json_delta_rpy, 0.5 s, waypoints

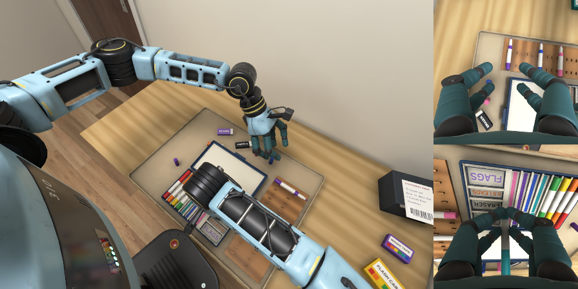R 320 -21 855, 9 11 -99, -28 96 8, 0, tips 19 -6 130, 19 7 130, -19 11 132, -19 -14 132. L 544 -43 938, 12 -57 -81, -96 -27 5, 38, tips 19 27 131, 19 -27 131, -19 -26 131, -19 26 131. Base. Camera 225 -176 1431, 35 43 -83, 75 -67 -3

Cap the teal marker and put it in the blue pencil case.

{"right": {"position": {"x": -41.3, "y": 57.4, "z": -6.9}, "rotation": {"roll": -2.2, "pitch": 40.6, "yaw": 0.8}, "thumb": {"thumb_x": 0.0, "thumb_y": 1.6, "thumb_z": -0.6}, "index": {"index_x": 0.0, "index_y": -2.8, "index_z": -1.9}, "middle": {"middle_x": 0.0, "middle_y": -6.8, "middle_z": -3.3}, "ring": {"ring_x": 0.0, "ring_y": 8.1, "ring_z": -2.9}}, "left": {"position": {"x": 45.6, "y": 4.7, "z": -82.8}, "rotation": {"roll": 1.2, "pitch": -2.9, "yaw": 6.4}, "grip": 0.32, "thumb": {"thumb_x": 0.0, "thumb_y": -0.2, "thumb_z": 0.0}, "index": {"index_x": 0.0, "index_y": 1.0, "index_z": 0.0}, "middle": {"middle_x": 0.0, "middle_y": -0.1, "middle_z": -0.1}, "ring": {"ring_x": 0.0, "ring_y": 0.1, "ring_z": -0.1}}, "base": {"forward": -0.2, "left": 0.1, "turn_left": 0.0}}
